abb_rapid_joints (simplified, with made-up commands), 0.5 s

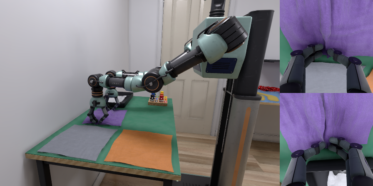R joints 47 -13 45 -9 -92 11, 634 -107 13, 0 0 -100, 100 -2 0, 7, tips 0 -10 139, 12 15 142, -12 12 142. L joints 49 -14 41 -9 -91 9, 638 100 14, 0 0 -100, -100 2 0, 11, tips 0 11 139, 12 -16 143, -12 -18 143. Torso joints 668. Base. Camera 277 850 386, 16 -96 -24, -98 -17 2
T_ROB_R: MoveAbsJ [46.9,-13.4,44.8,-9.3,-92.0,10.8], v10, fine, tool0;
T_ROB_R: g_MoveTo 7.0;
T_ROB_R: Set_thumb [0.0,-10.4,138.7];
T_ROB_R: Set_index [11.5,15.1,142.2];
T_ROB_R: Set_middle [-11.5,12.3,142.0];
T_ROB_L: MoveAbsJ [48.8,-13.9,41.3,-9.3,-90.6,9.2], v10, fine, tool0;
T_ROB_L: g_MoveTo 11.2;
T_ROB_L: Set_thumb [0.0,11.3,139.5];
T_ROB_L: Set_index [11.5,-16.0,143.2];
T_ROB_L: Set_middle [-11.5,-17.9,143.1];
Set_torso [668.4];
Set_base [0.0,0.0,0.0];

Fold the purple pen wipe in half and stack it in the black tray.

T_ROB_R: MoveAbsJ [47.7,-13.2,42.4,-9.0,-90.6,11.0], v20, fine, tool0;
T_ROB_R: g_MoveTo 15.1;
T_ROB_R: Set_thumb [0.0,-17.8,144.0];
T_ROB_R: Set_index [11.5,16.4,145.4];
T_ROB_R: Set_middle [-11.5,12.8,145.5];
T_ROB_L: MoveAbsJ [49.7,-13.8,39.1,-9.0,-89.7,9.4], v20, fine, tool0;
T_ROB_L: g_MoveTo 61.0;
T_ROB_L: Set_thumb [0.0,36.2,146.5];
T_ROB_L: Set_index [11.5,-43.6,147.7];
T_ROB_L: Set_middle [-11.5,-41.0,147.9];
Set_base [-0.1,-0.1,0.0];
